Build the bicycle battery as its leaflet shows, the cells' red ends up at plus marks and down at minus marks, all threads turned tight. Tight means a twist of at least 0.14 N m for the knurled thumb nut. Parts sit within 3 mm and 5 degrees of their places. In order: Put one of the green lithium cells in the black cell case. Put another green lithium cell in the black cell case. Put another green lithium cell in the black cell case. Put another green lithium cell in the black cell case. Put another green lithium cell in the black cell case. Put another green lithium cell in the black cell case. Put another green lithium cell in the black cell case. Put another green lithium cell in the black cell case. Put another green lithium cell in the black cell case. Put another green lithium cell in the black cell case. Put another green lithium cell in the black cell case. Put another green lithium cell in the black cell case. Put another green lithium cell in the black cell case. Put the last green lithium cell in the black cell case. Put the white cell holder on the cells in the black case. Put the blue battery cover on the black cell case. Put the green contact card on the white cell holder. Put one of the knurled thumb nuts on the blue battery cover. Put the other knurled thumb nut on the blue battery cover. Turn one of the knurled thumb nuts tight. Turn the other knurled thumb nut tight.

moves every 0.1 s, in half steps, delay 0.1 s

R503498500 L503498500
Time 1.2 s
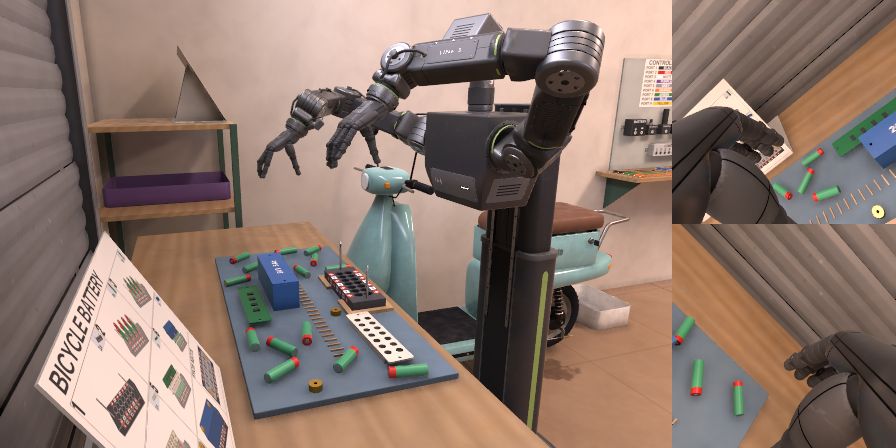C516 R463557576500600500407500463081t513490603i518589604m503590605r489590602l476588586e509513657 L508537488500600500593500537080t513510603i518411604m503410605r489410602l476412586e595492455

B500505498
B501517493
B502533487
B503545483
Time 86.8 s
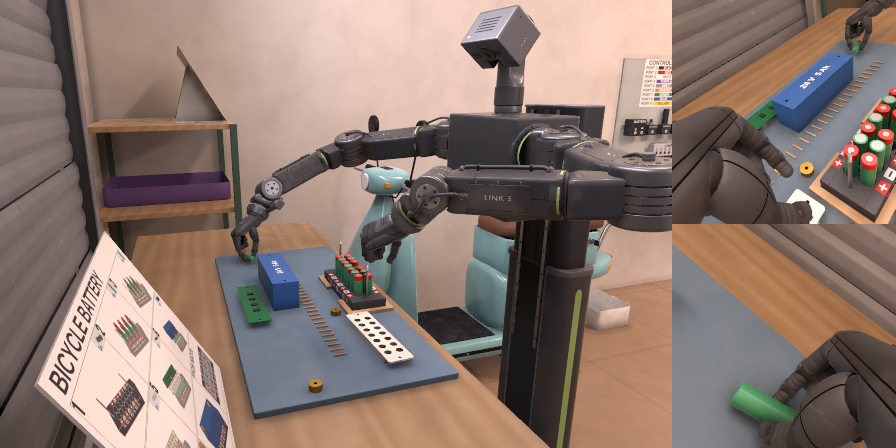C516 R439613569513597478415500447006t513525604i514550605m506537553r492535547l482535543e514546625 L520582471508590544598500483012t513479604i513443606m505464562r492466555l482467550e606539411

R503498500500500500500
hold
hold
hold
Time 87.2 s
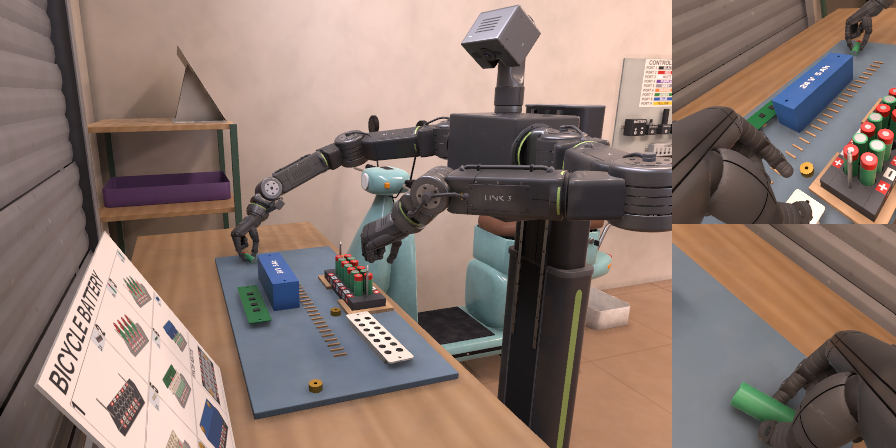C516 R439613569513597478415500447006t513525604i514550605m506537553r492535547l482535543e514546625 L520582471508590544598500483012t513479604i513443606m505464562r492466555l482467550e606539411

hold
hold
hold
R502498499
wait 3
R503498500499500498500t503514496i502487496
Rt501505499i500496499
Rt500499500i500501500
hold
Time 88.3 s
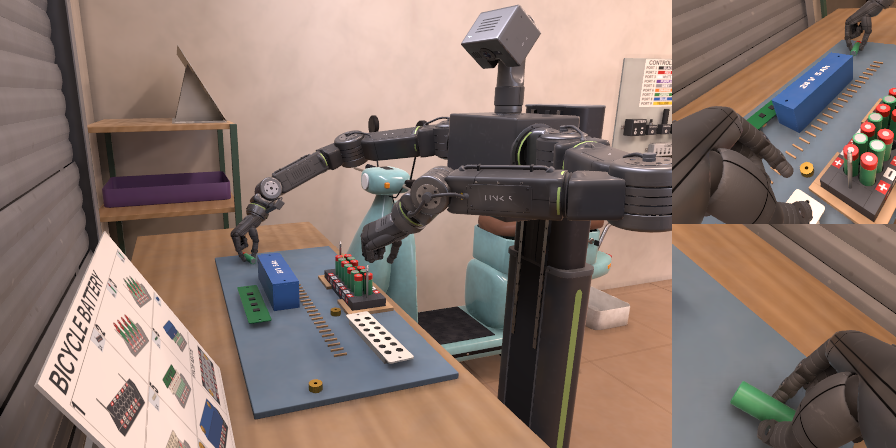C516 R439613568514596477415500447007t513525604i514551606m506537553r492535547l482535543e514546624 L520582471508590544598500483012t513479604i513443606m505464562r492466555l482467550e606539411

R503498500501500502500t500498500i500501500
R503496500t500498500i500502500
R503482500t500496500i500503500
R501470502t500497500i500503500
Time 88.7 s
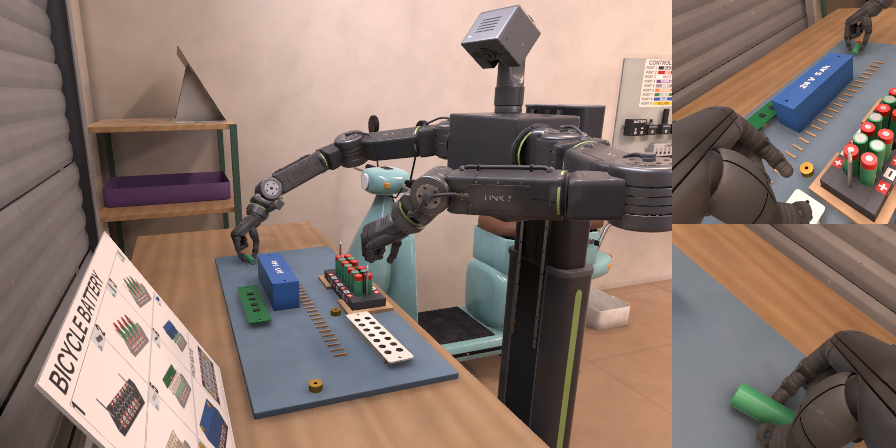C516 R439613568514597478415500447011t513522604i514554606m506537553r492535547l482535543e514546625 L520582471508590544598500483012t513479604i513443606m505464562r492466555l482467550e606539411

R501458502t500499500i500503500m500499504r500498502l500499501
R503460500i499502500m500499506r500499505l500498504
R503470500t500501500m500499507r500499504l500499503
R503484500m499500505r500500503l500499502
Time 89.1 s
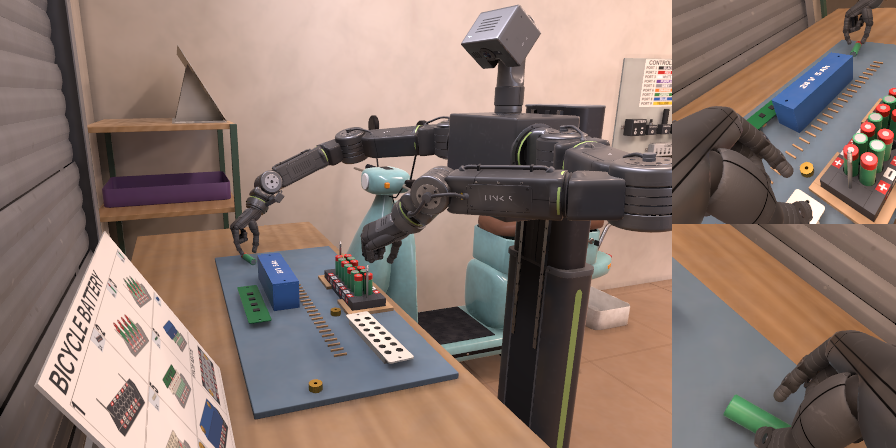C516 R439607568513597478415500447014t513520604i513557606m506536558r492534550l482534545e514542626 L520582471508590544598500483012t513479604i513443606m505464562r492466555l482467550e606539411

Rl501499504
Rr500500502
Rm500500501
R502498499504500502500r500500502 L502502496500498500500t500502500i500498500
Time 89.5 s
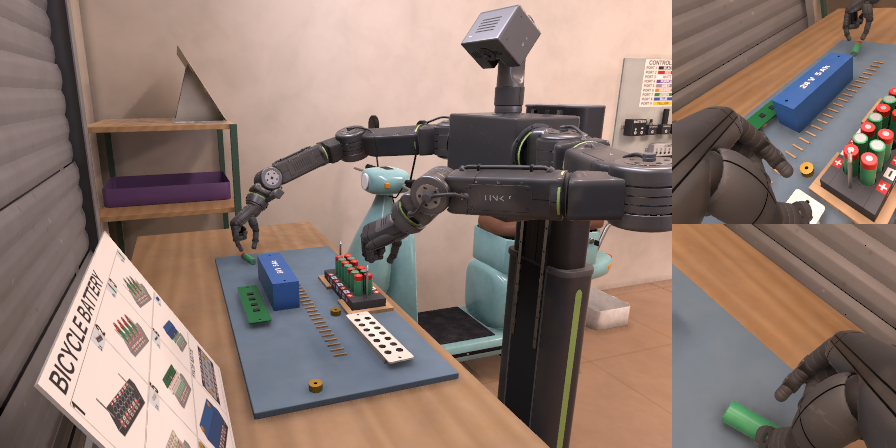C516 R439606568514597478415500447013t513521604i513557606m505536561r492534553l482532549e514542626 L520582471508590544598500483012t513479604i513443606m505464562r492466555l482467550e606539411

R508492491523500512500e491462489 L500522479498480501500t500508500i500492500
R514486483543498526500r500500502 L496548459497460500500t500513500i500487500
R520486478558498535500e488430476 L497582440496442501500t500516500i499485500
R522490473562498539500e484450466 L496604430496436501500
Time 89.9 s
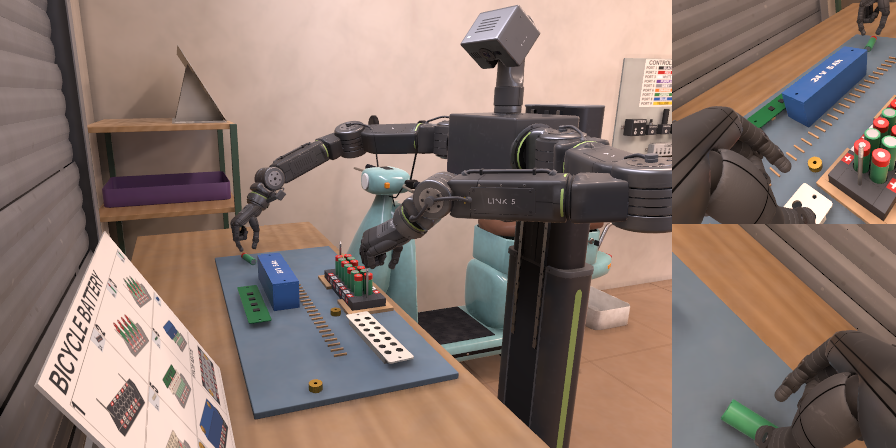C516 R440605567505600494415501447013t513521604i513557606m505536562r492534555l482532550e513534624 L519587466502590543600499497027t512488605i513432606m505464562r492466555l482467550e609540411

R521496472563498541500e482476460 L497610437496440501500
R518500472563498541500e477488448 L497598450496450501500
R518504472563498541500e474504438 L498564470496468501500
R518506472563500541500e473516431
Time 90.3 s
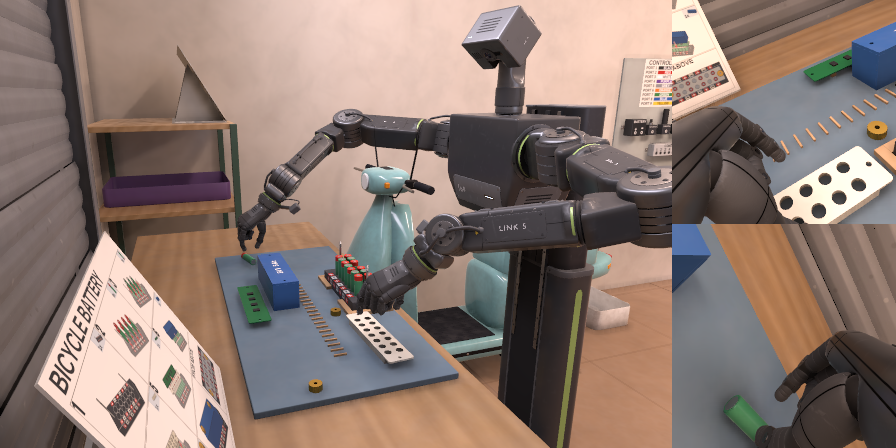C516 R442605564481593531416501446013t513521604i513557606m505536562r492534556l482532550e510530617 L518605456488591540595499530040t512497605i512425606m505464562r492466555l482467550e610545411

R519512473565500542500e473526421 L500508497
R518514477560500541500
R513512484543500529500
hold
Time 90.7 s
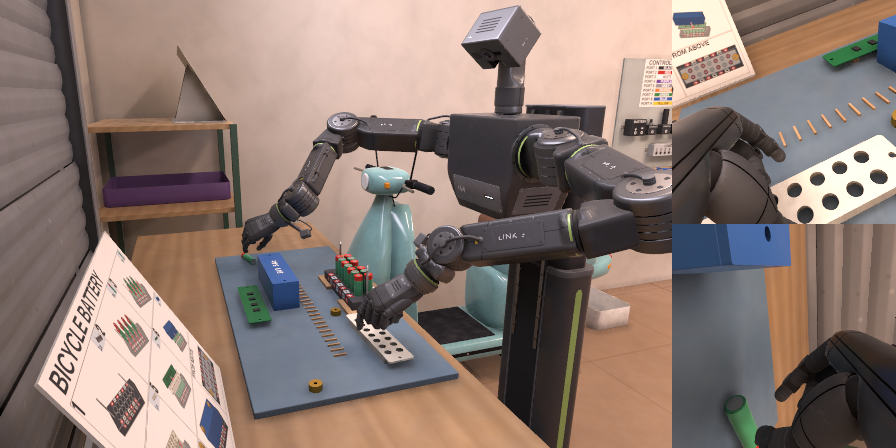C516 R444606560461569561416500446013t513521604i513557606m505536562r492534556l482532550e506534604 L518607455486591539594500534040t512497604i512425606m505464562r492466555l482467550e610545412

hold
hold
hold
L501498502500498500500
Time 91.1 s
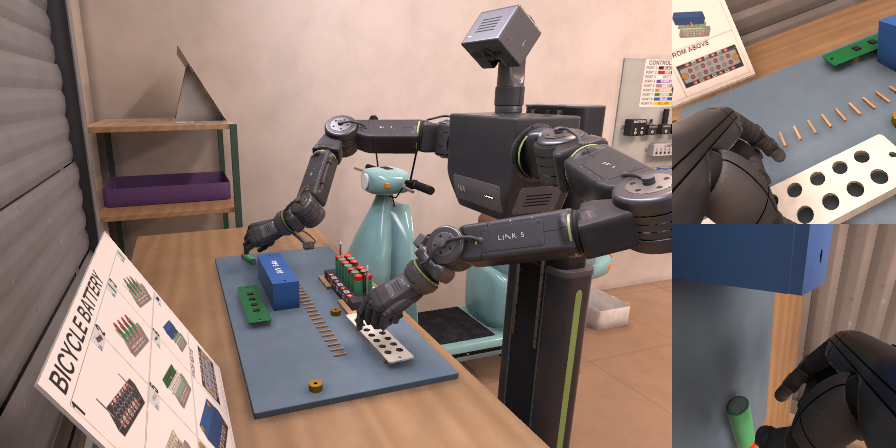C516 R445606560458564565416500446013t513521604i513557606m505536562r492534556l482532550e506535603 L518607455486591539594500534040t512497604i512425606m505464562r492466555l482467550e610545412

hold
R501500502
R503502503
hold
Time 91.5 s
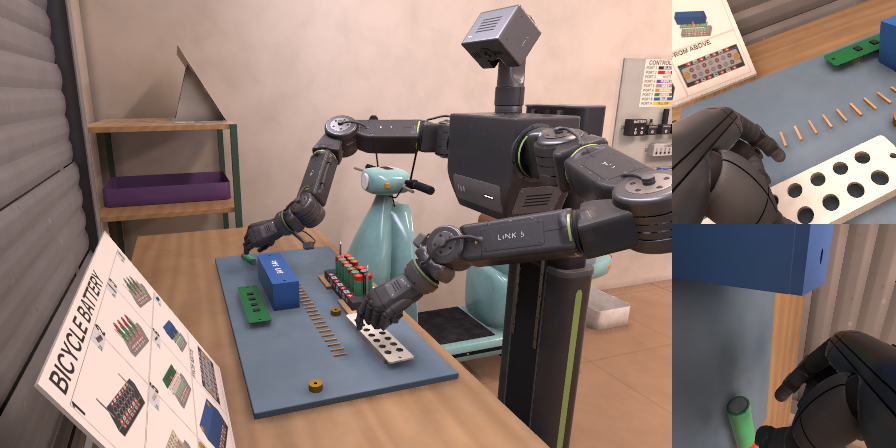C516 R445606560458564565416500446013t513521604i513557606m505536562r492534556l482532550e506535603 L518607455486591539594500535040t512497604i512425606m505464562r492466555l482467550e610545412

hold
hold
R498514507
R496530511500498500500
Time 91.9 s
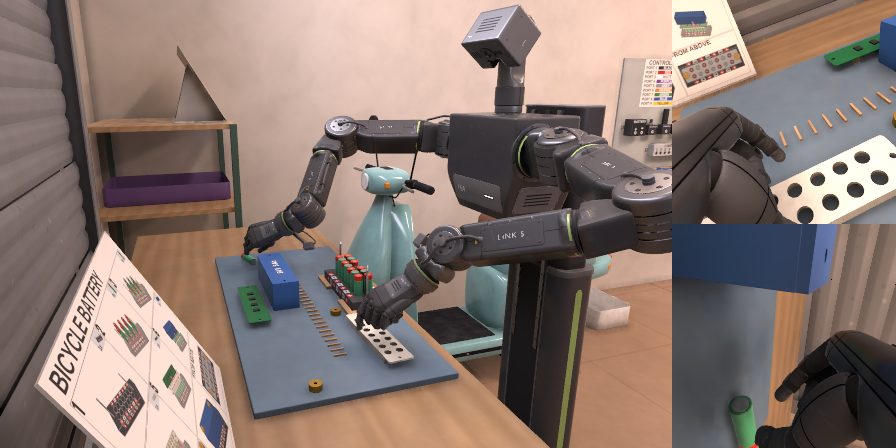C516 R445607560458564565416500446013t513521604i513557606m505536562r492534556l482532550e506535603 L518607455486591539594500535040t512497604i512425606m505464562r492466555l482467550e610545412

R495540512
R495540512t500503500i500496499
R496526508499500498500t500505500i500493500
Ri500494500
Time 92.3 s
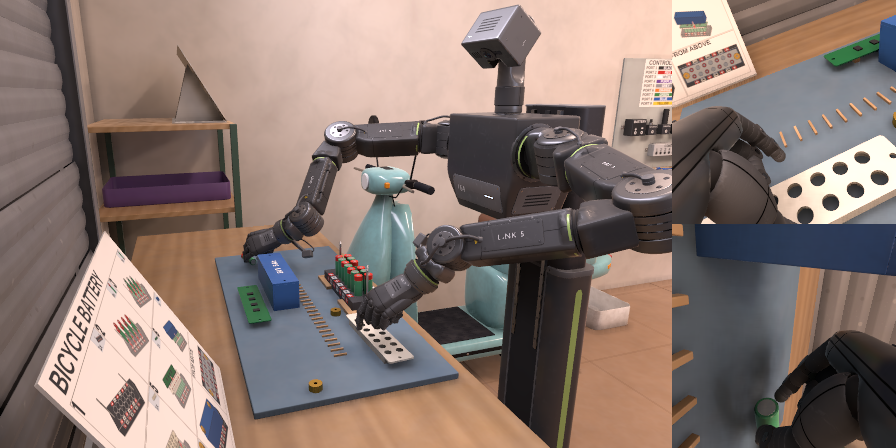C516 R443614562458564564416500445009t513523604i513554605m505536562r492534556l482532550e506540603 L518607455486591538594500535040t512497604i512425606m505464562r492466555l482467550e610545412

Rt500504500i501495500
Rt500503499i501495498
Rt501510497i502489496m500500499r500500498l500501499
Rt502516494i503483493m500500497l500500498
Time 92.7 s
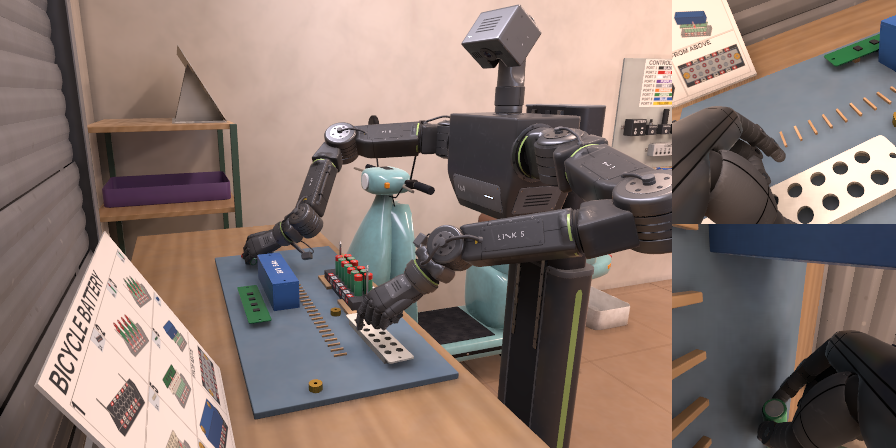C516 R443614562459565564416500446007t513525604i513551605m505536562r492534555l482533549e506540603 L518607455486591539594500535040t512497604i512425606m505464562r492466555l482467550e610545412

Rt502518494i503483493r500500497
R506496500i502483493m500500497l501500498
R515478493490496495500m500500497r500500498l501501498
R528458484478492487500r500500498e507464533 Le497500500
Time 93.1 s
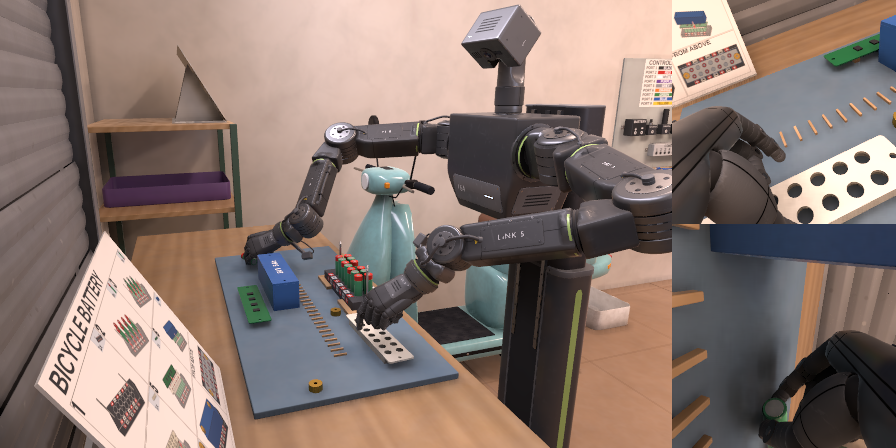C516 R444614562459566563416501445005t513526604i513551605m505536558r492534552l483533547e506539604 L518607455486591539594500535040t512497604i512425606m505464562r492466555l482467550e610545412

R551438467464488476500m500500497r500500498l500500498
R575432452454486468500
R590430439449484462500m500500498r499500498l500500498
R598432433450484459500
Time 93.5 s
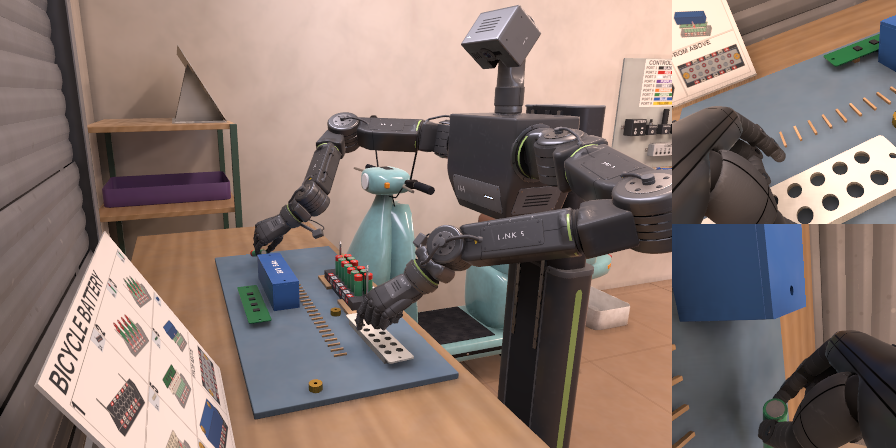C516 R455603553467585542421500438005t513526604i513551605m505536555r492534550l482533545e509531614 L518607455486591539594500535040t512497604i512425606m505464562r492466555l482467550e610545412

R599434432451484458500m500501498r500501498e521468543
R601438430453484456500e517476533
R602442429453484456500e515482527
R602444429453482453500e513486525
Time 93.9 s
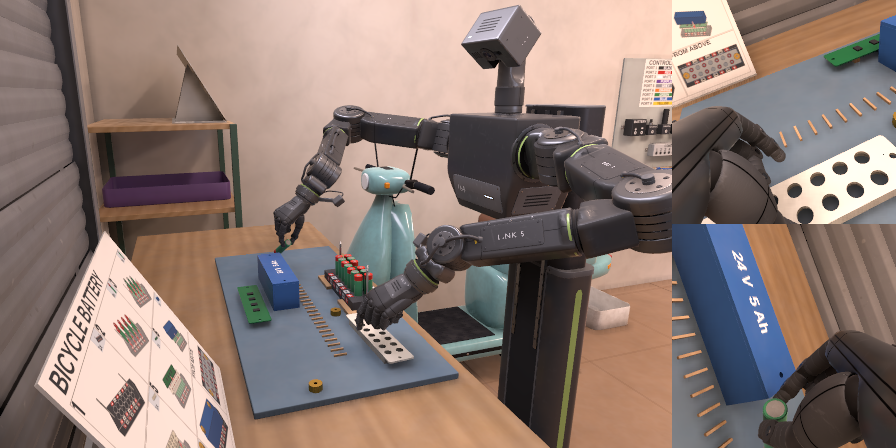C516 R473593540488598513428500431006t513526604i513551605m505537553r492535548l482533544e512527621 L518607455486591539594500535040t512497604i512425606m505464562r492466555l482467550e610545412

R602446429453482451500i503483494r499501499l500501499
R601448428453482451500
R601452428455484449500
R600456426456484448500
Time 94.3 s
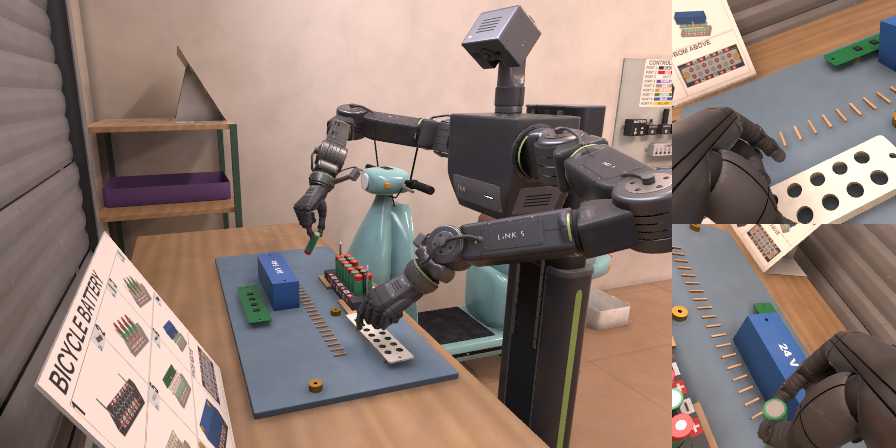C516 R492584527516598487435500424006t513526604i513551605m505537553r491535548l482534543e513526623 L518607455486591539594500535040t512497604i512425606m505464562r492466555l482467550e610545412

R597462429458482447500
R589472435460482447500
R567496452467486455500
R542518470476490465500
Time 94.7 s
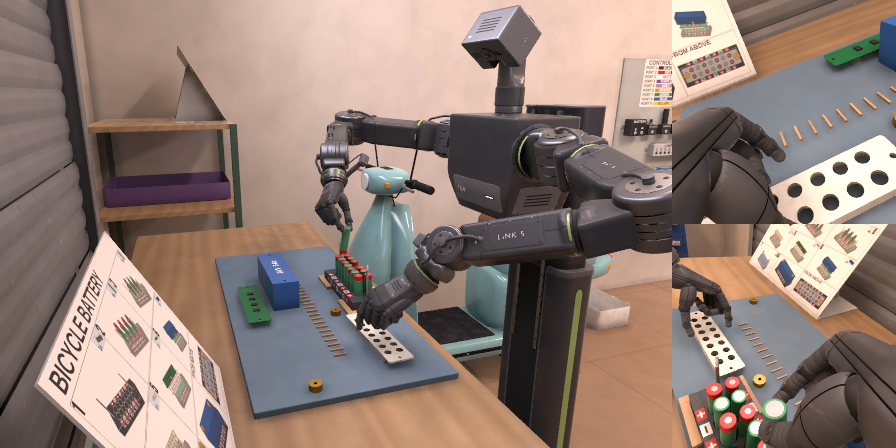C516 R508579514546583469444501417006t513526604i513551605m505537553r491535548l482534543e512532621 L518607455486591539594500535040t512497604i512425606m505464562r492466555l482467550e610545412

R521522488
R510514497
R506504500497500497500
hold
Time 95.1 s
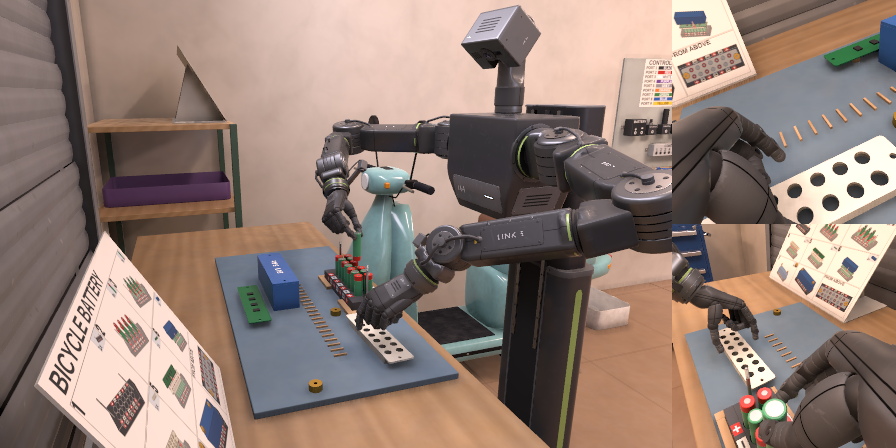C516 R511582513554577466446501416006t513526604i513551605m505537553r491535548l482534543e511537621 L518607455486591538594500535040t512497604i512425606m505464562r492466555l482467550e610545412

hold
R501508502497500500500 L501526502
R501518502496500501500e500506500 L501548502t500497500
R501534502496500501500 L503546503497500500500t500495500i500502499
